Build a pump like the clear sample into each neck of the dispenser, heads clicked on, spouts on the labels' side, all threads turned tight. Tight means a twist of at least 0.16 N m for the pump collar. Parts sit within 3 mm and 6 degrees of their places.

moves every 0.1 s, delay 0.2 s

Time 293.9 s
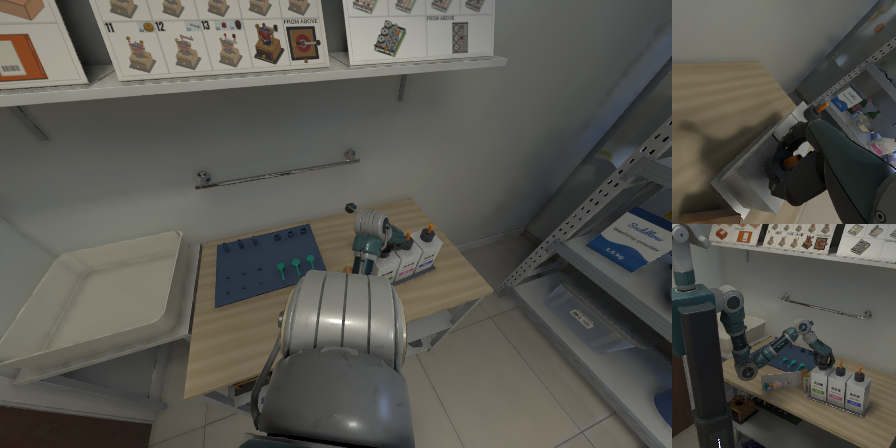C545 R538646371499600501589500545038t515520624i525572625m507573625r490541557l479540552e494638291 E416545

R498500499499555499500e431455564
R498500499499552499500e449450561
R498499499499533500500t500518496r499501499l500501499
R498499499499513500500e494486517
hold
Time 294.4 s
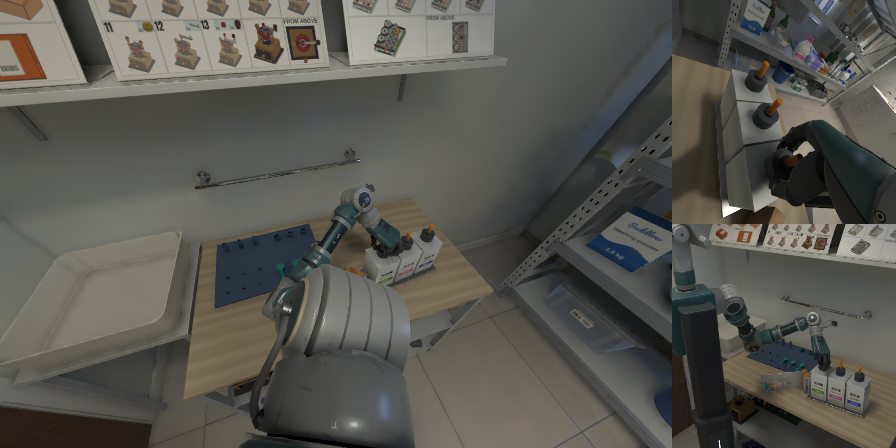C545 R538646370500600501588500453038t515520624i525572626m507573625r490542557l478541551e467620317 E416545

hold
R499499499500500500500
hold
hold
hold
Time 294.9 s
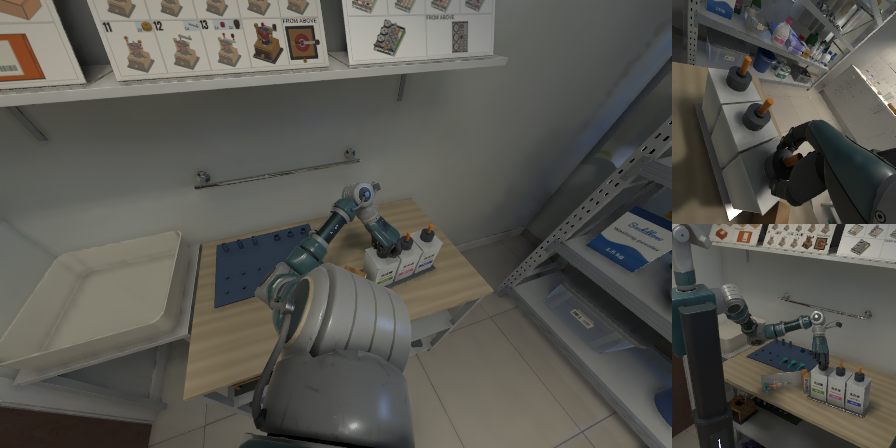C545 R538646370501600501585499448038t515520624i525572626m507573625r490542556l478542550e466619317 E416545

R499500499500498501500t500515498i498490498m500491498r500501500
R498500499499497501500t500506499i499496499m500496499
R498500499499497501500t500499500i500501500m500501500r500499500
R498500499499494501500i500501500r500499500
R499500499500477501500t499498500i500501500m500501500
R499501500500459501500t499498500i500501500m500502500
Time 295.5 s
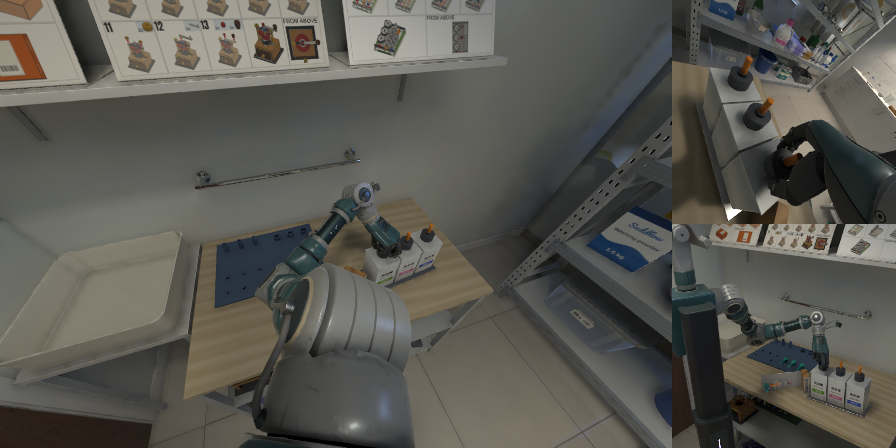C545 R538646370501600500588499452041t516519624i525575626m507575626r490542556l478542550e466620317 E416545

R499500500500448501500t500496500i500503500m500504500e508525461
R500500500500445501500t500498500
R501501499501444501500e525525462
R501501499501444501500
R501500499501444501500i500501500r500499502l500499501
